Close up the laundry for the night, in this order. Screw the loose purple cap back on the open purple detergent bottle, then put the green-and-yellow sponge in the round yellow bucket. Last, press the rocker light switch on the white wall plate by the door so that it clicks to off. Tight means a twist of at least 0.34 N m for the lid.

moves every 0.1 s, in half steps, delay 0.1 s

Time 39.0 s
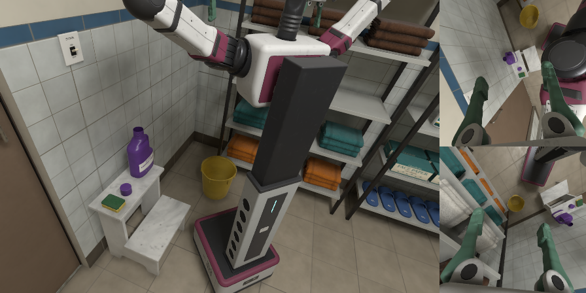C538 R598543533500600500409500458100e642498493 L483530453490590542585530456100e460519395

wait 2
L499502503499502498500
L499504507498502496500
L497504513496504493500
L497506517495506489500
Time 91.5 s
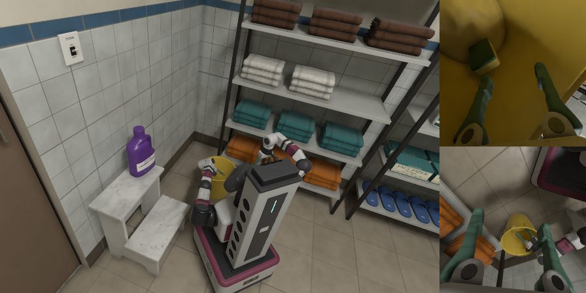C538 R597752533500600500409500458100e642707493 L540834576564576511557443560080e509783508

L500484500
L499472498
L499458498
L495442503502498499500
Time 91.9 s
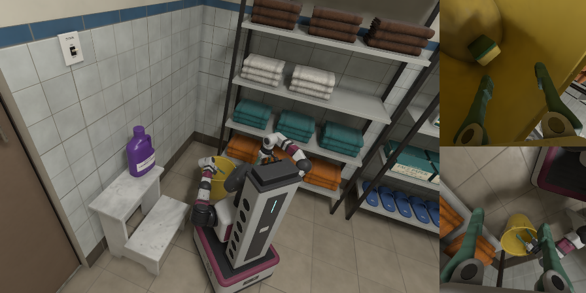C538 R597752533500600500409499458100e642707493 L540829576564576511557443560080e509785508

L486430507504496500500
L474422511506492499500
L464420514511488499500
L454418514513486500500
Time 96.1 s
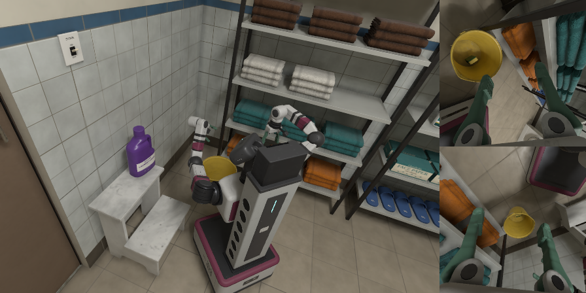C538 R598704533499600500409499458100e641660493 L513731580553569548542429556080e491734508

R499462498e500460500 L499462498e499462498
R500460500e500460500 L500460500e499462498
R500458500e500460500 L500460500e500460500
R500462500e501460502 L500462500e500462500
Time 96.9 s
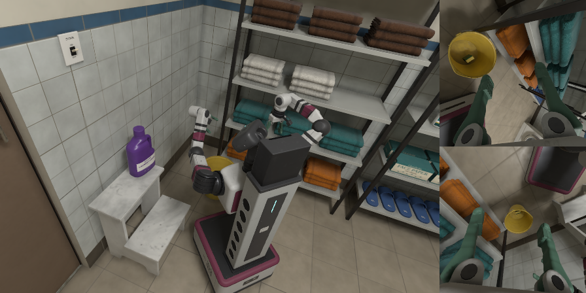C538 R598686533500600500409500458100e641642493 L513713580553569548542429556080e491716508

R500462500e503462501 L500462500e500464500
R500462500e501460502 L500462500e499462498
R500460500e500460500 L500460500e500460500
R500462500e500462500 L500462500e500462500
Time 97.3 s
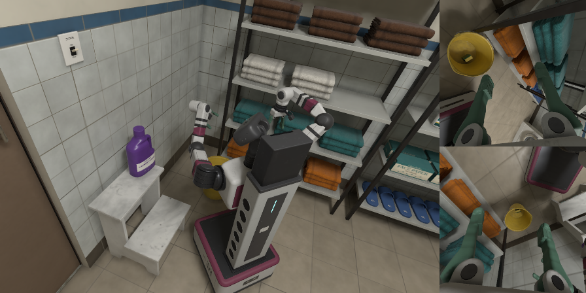C538 R598678533499600500409499458100e641633493 L513704580553569548542429556080e491707508

R500462500e500462500 L500462500e500464500
R500462500e500462500 L500462500e500464500
R500462500e500462500 L500462500e500464500
R500462500e503462501 L500462500e500464500
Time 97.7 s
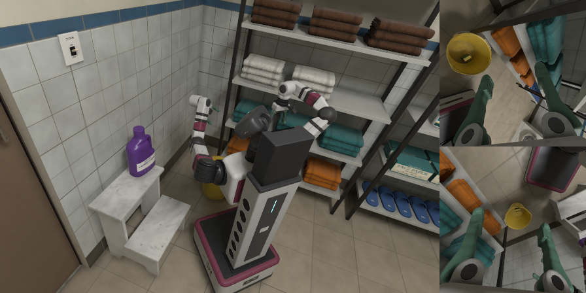C538 R598669533500600500409500458100e641625493 L513696580553569548542429556080e491699508

R500464500e503462501 L500464500e499464498
R500468500e504464503 L500468500e501468497
R500474500e506468504 L500474500e501474497
R500480500e504478503 L500480500e501480497
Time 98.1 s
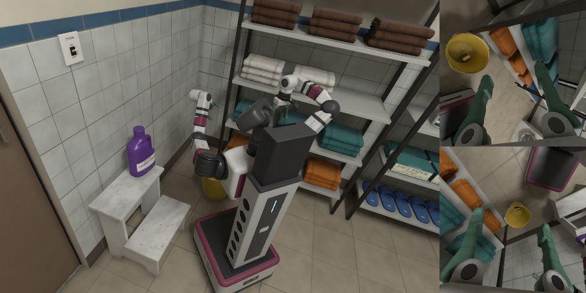C538 R598661533499600500409499458100e641616493 L513688580553569548542429556080e491691508

R500488500e502488499 L500486500e500488500
R500494500e500496500
hold
hold
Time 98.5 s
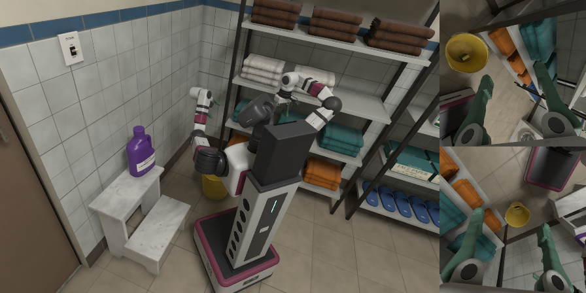C538 R598658533500600500409500458100e642613494 L513685580553569548542429556080e491688507

L492490497503498501500
L479478495503496501493
L464464491505494502500
L452450489509490504486
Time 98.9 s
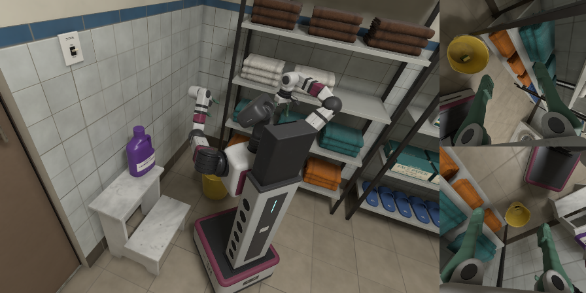C538 R598658533499600500409499458100e642613493 L510682579552569551541428556080e490687507

L440438483511486508500
L429430480512484510480
L427428479513482509500
L426428477513482509487
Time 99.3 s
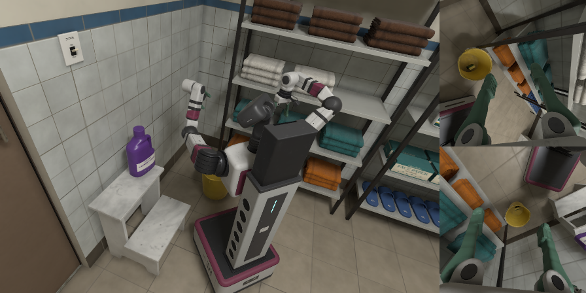C538 R598658533499600500409499458100e642613493 L498670576543567560539426555066e481682506

L425432475513480509500
L426432473514476511493
L425432471514474511500
L424432469514474511494
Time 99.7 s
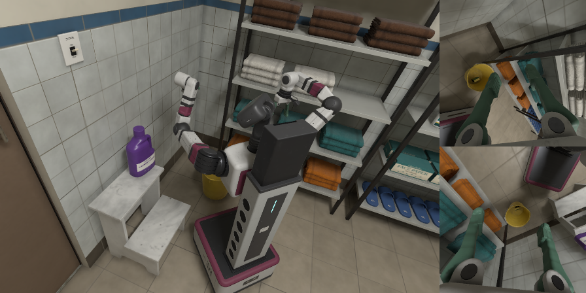C538 R598658533499600500409499458100e642613494 L478652570525562575536423552048e470675502

L425434466513474509500
L427434465513472509494
L427432463516470510500
L427434458515470508494
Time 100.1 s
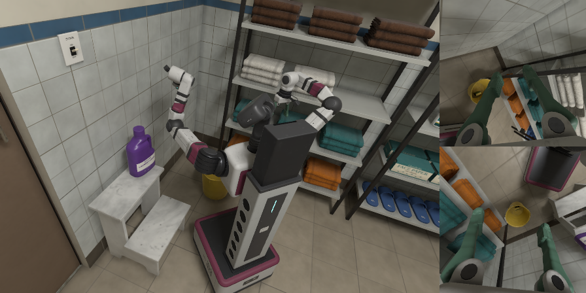C538 R598658533500600500409499458100e642613494 L461637562504554584531419550038e462667498

L428434456515470508500
L431434452515470508495
L434434448517470507500
L436436445516470505495
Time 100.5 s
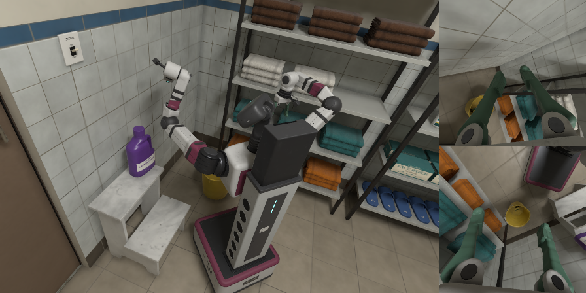C538 R598658533500600500409499458100e642613493 L445622552481543588524415547028e456660492

L437436442516468505500
L440436439516468505494
L442438433516470505500
L444442430515470504494
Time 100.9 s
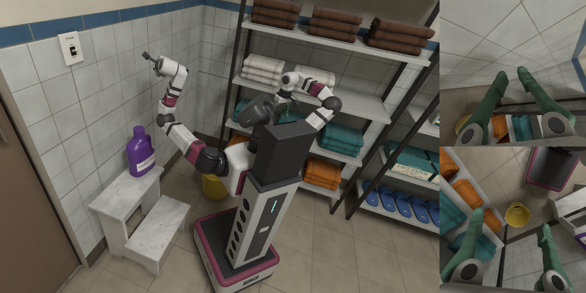C538 R598658533500600500409499458100e642613493 L432608539459531586517410541018e453653487

L448442428517468503500
L450444427516468501495
L452446423516468501500
L454448418516468501491
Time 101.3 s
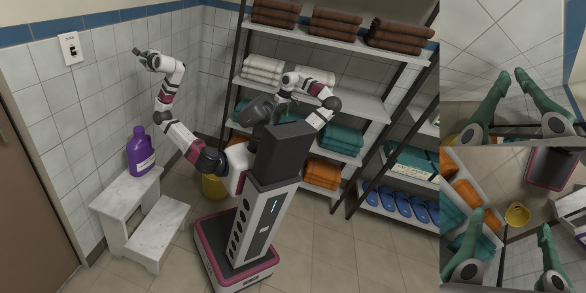C538 R598658533500600500409499458100e642613493 L419595522439521577509406533008e450646482

L457452414515470499500
L459456413514470497500
L460458412513468495500
L463458409512470494500
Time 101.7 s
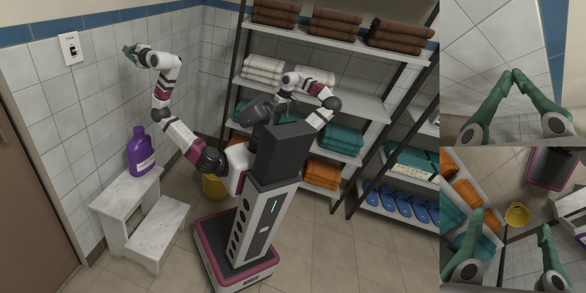C538 R598658533500600500409500458100e642613493 L410584503423514563501403523000e450638476

L465460408512472494500
L467462407512472492500
L465462408510474493500
L467462409510478493500
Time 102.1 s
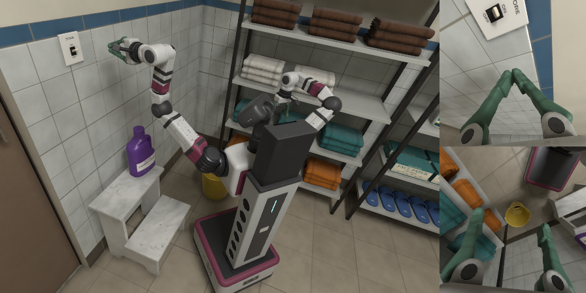C538 R598658533500600500409500458100e642613493 L401575482412514546491401513000e452628470

L470466419509482495500
L475472432506484499500
L483480453504488500500
L490486471
